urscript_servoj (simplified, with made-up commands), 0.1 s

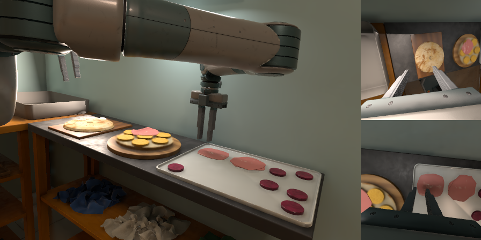R joints 88 54 -94 93 -91 84 -124, 630 -381 63, -1 0 -100, -30 -96 0, 30. L joints 105 44 -99 77 -65 88 20, 684 291 225, -6 -26 -96, -21 -94 27, 80. Torso joints 656. Base. Camera -198 -564 307, 92 32 -22, 34 -94 8
right: servoj([1.5324, 0.9449, -1.6406, 1.6262, -1.5953, 1.4737, -2.1588])
right: rq_move(195)
left: servoj([1.8295, 0.7630, -1.7356, 1.3368, -1.1386, 1.5302, 0.3463])
left: rq_move(96)
set_torso([0.656])
set_base([0.000, 0.000, 0.0000])

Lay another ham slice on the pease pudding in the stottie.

right: servoj([1.5196, 0.9559, -1.6671, 1.5856, -1.6024, 1.4351, -2.2089])
left: servoj([1.8284, 0.7634, -1.7359, 1.3372, -1.1390, 1.5292, 0.3460])
set_base([0.000, 0.000, 0.0002])
